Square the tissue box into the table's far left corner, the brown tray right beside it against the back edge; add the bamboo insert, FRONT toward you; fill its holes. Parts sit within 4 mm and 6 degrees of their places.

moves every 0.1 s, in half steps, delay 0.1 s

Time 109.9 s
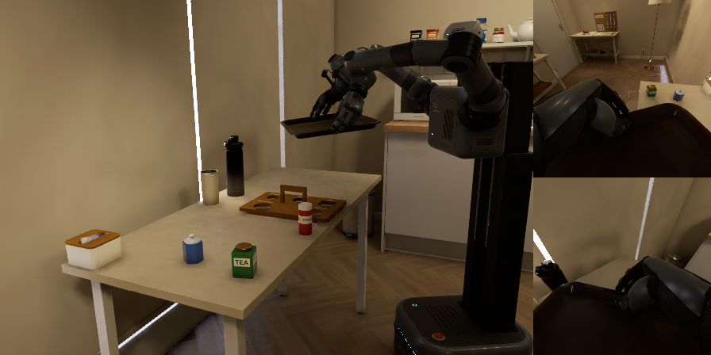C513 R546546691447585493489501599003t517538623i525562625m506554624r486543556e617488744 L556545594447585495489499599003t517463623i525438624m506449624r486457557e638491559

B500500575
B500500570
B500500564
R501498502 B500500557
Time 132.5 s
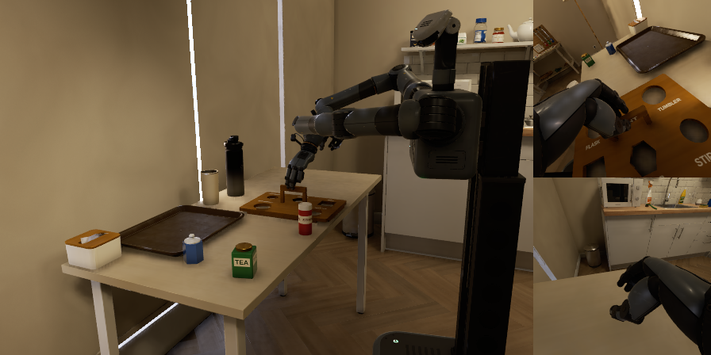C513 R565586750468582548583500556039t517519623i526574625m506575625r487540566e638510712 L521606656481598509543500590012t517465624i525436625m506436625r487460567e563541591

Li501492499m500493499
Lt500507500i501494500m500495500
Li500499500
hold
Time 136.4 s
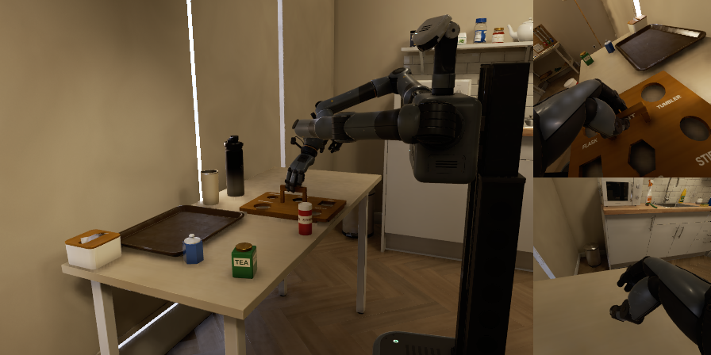C513 R565589750468582548583500556039t517519623i526574625m506575625r487540566e638513712 L521609656481598509543500590008t516462623i525437624m506437624r487460560e563544591

L500458500
L500436497e488456494
L499410493r500499499e484436490
L499392486e482418481
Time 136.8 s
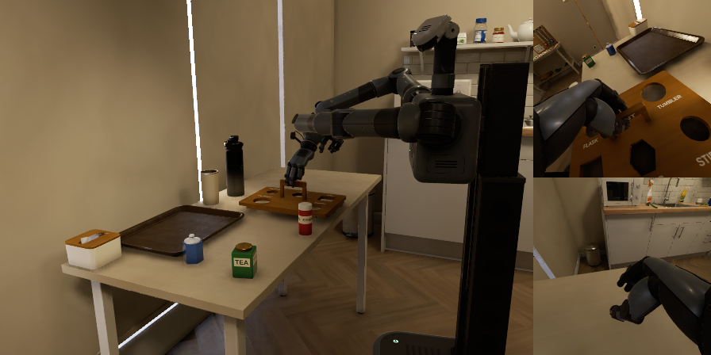C513 R565590750468582547583500556039t517519623i526574625m506575625r487540566e638513712 L521602656481598509543500590008t516462623i525437624m506437624r487459557e561539591

L495390465500502500500e470408463
L490400436e460400434
L482426407499502498500e457404411
L477460385499502498500e459418397
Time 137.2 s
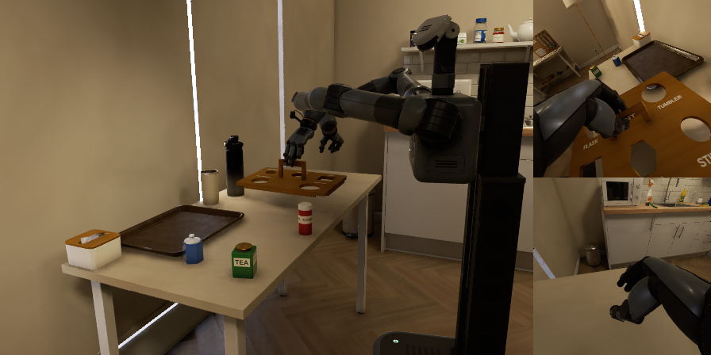C513 R565590750468582547583500556039t517519623i526574625m506575625r487540566e638513712 L520580649481598510544500590008t516462623i525437624m506437624r487458557e555520582

R500498497 L477484375e461442388
L477494375499502498500e467462385
L478496377e476474383
L477494375500502500500e488476382
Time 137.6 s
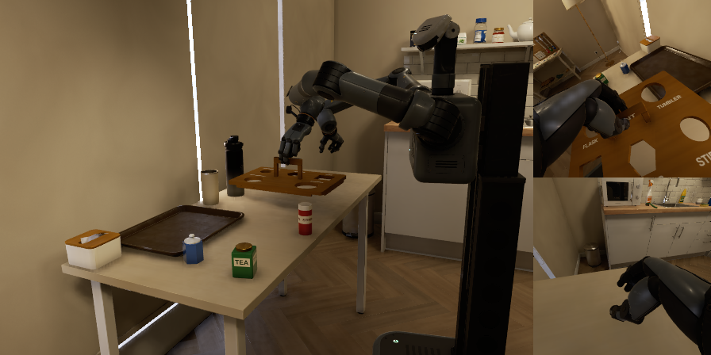C513 R565590750468582547583500556039t517519623i526574625m506575625r487540566e638513712 L515576624481598510546500589008t516462623i525437624m506437624r487458557e547507558

L477492375500502500500
L477488375500502500500
L478486377497502500500
L478484379497502500500
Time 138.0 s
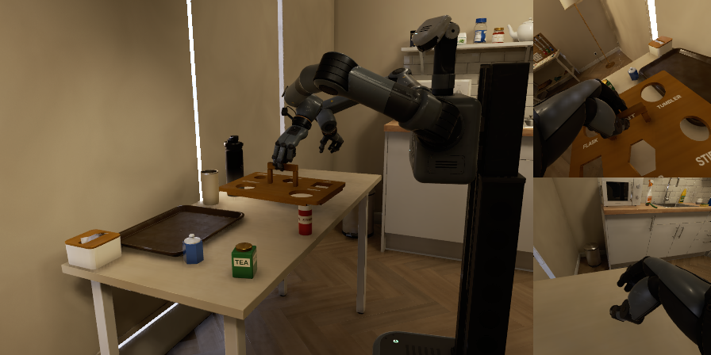C513 R565589750468582548583500556039t517519623i526574625m506575625r487540566e638513712 L510575597482598511547499588008t516462623i525437624m506437624r487458557e546502532

L478480382500502500500
L480478385500502500500
L483476396e548496413
L484476413498502501500e545496431
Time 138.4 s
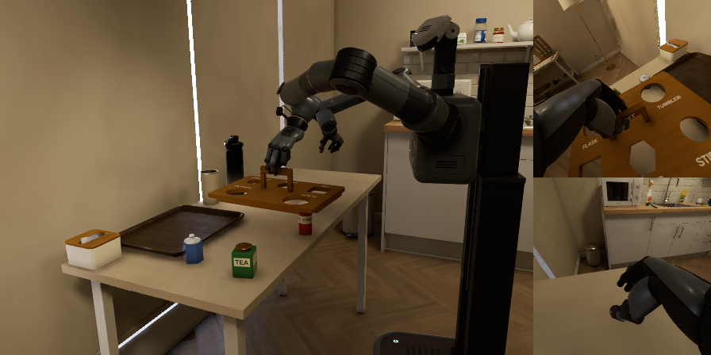C513 R565589750468582548583500556039t517519623i526574625m506575625r487540566e638513712 L505572571482598511549499587008t516462623i525437624m506437624r487458557e554502507

L488480438
L493486459
L496490475t505478491r500499500
hold
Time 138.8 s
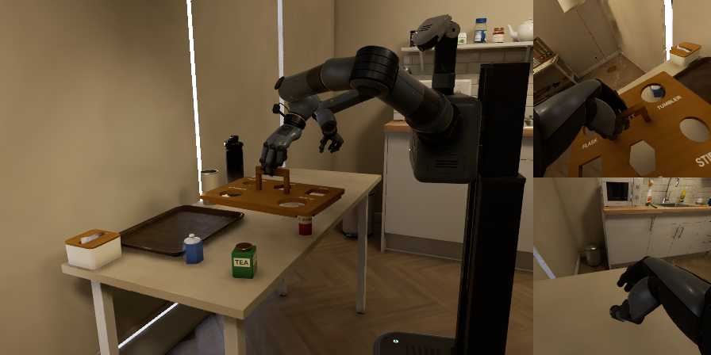C513 R565589750468582548583500556039t517519623i526574625m506575625r487540566e638513712 L503569556482598511550500587008t516462623i525437624m506437624r487458557e562502495

L502494499
hold
hold
hold
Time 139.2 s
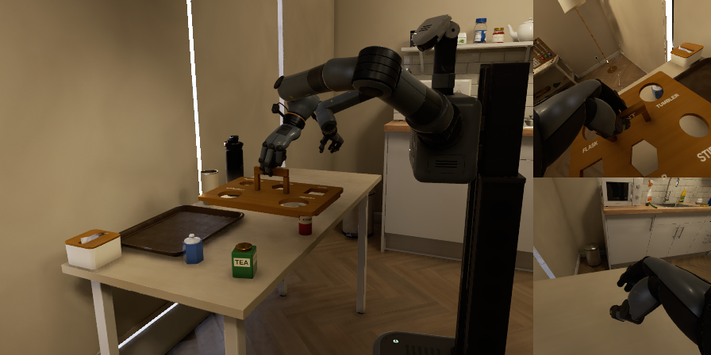C513 R565589750468582548583500556039t517519623i526574625m506575625r487540566e638513712 L502568555482598510550500587008t518462623i525437624m506438624r486457557e562502494

hold
hold
hold
L504494499
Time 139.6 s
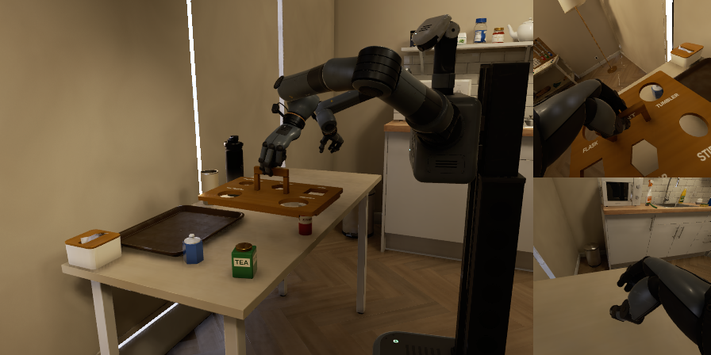C513 R565589750468582548583500556039t517519623i526574625m506575625r487540566e638513712 L502568555482598510550500587008t518462623i525437624m506438624r486457557e562502494

hold
L503494500
Lt502478491
hold
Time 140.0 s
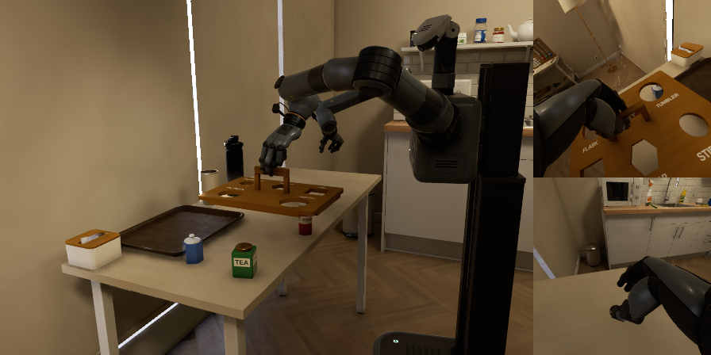C513 R565589750468582548583500556039t517519623i526574625m506575625r487540566e638513712 L503568554482598510550500587008t518462623i525437624m506438624r486457557e563502494

B503500500
B513500500
B527500500
B541500501
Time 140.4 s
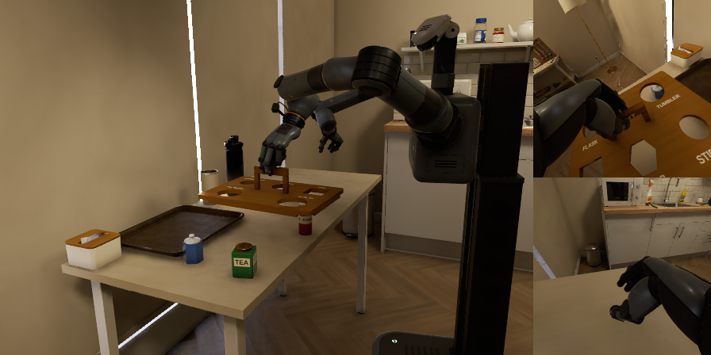C513 R563589750468582548583500556039t517519623i526574625m506575625r487540566e635513712 L501568555481598511550500587008t517462623i525437624m506438624r486457557e561502495

B551500501
B558500501
B561500501
B560500501
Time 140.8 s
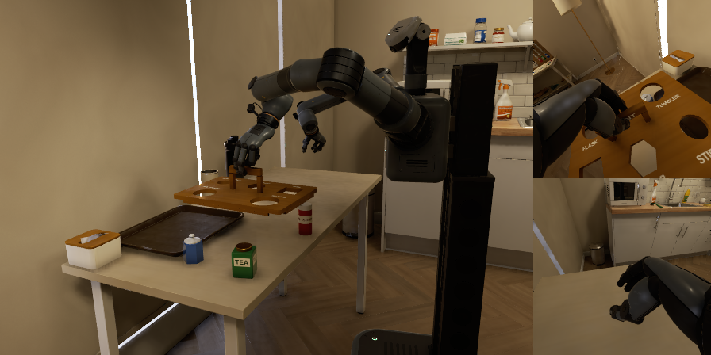C513 R542590755468582547582500557039t517519623i526574625m506575625r487540566e615513717 L480568560482598510550500587008t517462623i525437624m506438624r486457557e541502500

B555500501
B547500501
B537500500
B524500500
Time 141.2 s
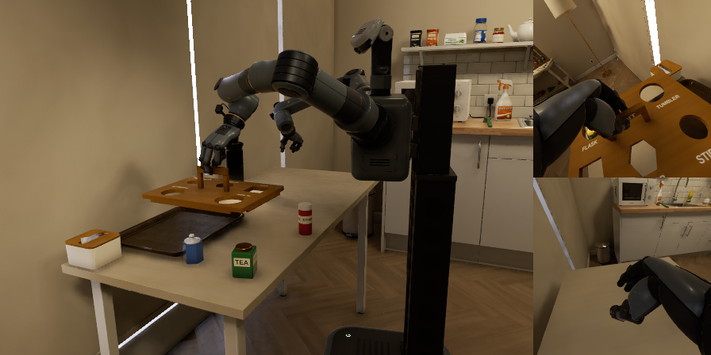C513 R518590761468582547582499557039t517519623i526574625m506575625r487540566e591513723 L456569565482598510549500587008t517462623i525437624m506438624r486457557e517502505

hold
hold
hold
hold
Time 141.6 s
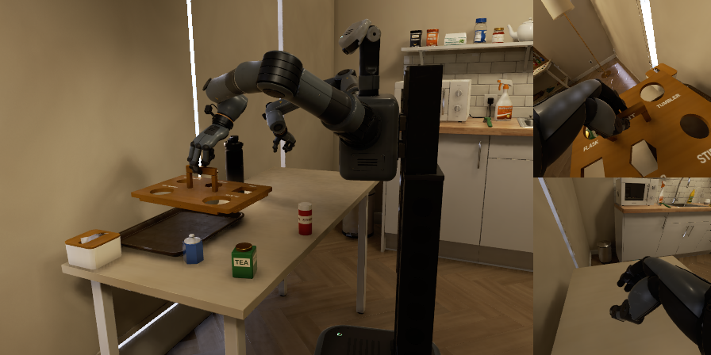C513 R512590762468582547582499557039t517519623i526574625m506575625r487540566e585513724 L451568566482598510549500587008t517462623i525437624m506438624r486457557e511502507

hold
hold
hold
hold
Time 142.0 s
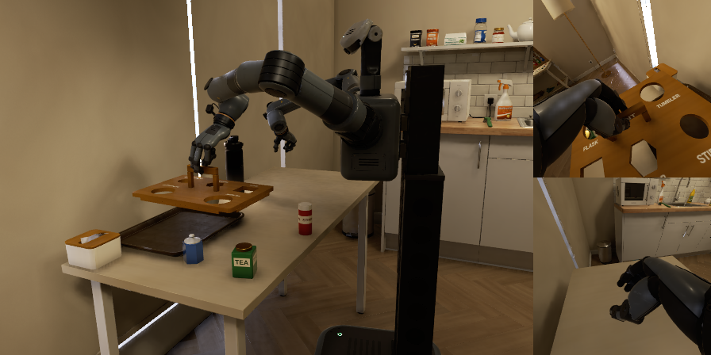C513 R512590762468582547582499557039t517519623i526574625m506575625r487540566e586513724 L451568566482598510549500587008t517462623i525437624m506438624r486457557e512502506

L501494504500506500500
L493498511500514500500
L485500517500524500500
L480500523500534500500
